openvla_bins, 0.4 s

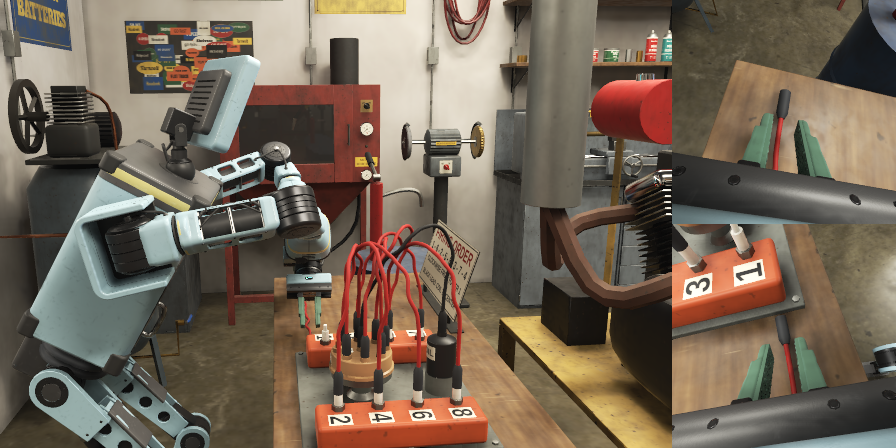R -62 237 1475, 6 84 -54, -100 2 -8, 25. L -105 145 1881, -6 54 84, 100 -3 9, 25. Base. Camera 1407, -1 -98 -22

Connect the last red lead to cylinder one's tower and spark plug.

130 149 113 128 128 128 59 126 141 153 128 126 128 59 128 128 128
